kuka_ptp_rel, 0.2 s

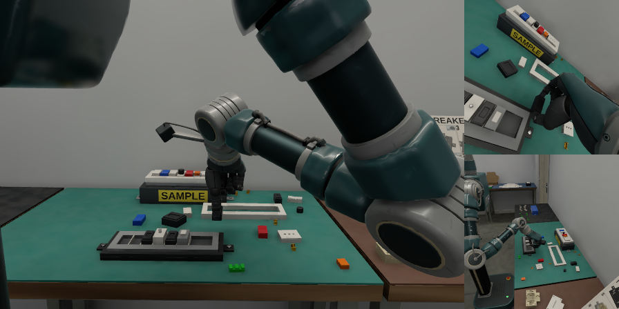R joints 1 41 -28 130 10 -80 47, 415 -157 67, 0 0 -100, 100 -5 0, 21, tips 15 22 124, 15 72 125, 6 45 63, -11 43 56, -22 42 51. Torso joints 778. Base. Camera -224 -176 309, 98 -1 -19, -1 -100 2

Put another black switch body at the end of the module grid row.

PTP_REL {A1 1.82, A2 -6.53, A3 -5.98, A4 1.96, A5 -6.78, A6 -6.38, A7 0.88}
GRIP(5.5)
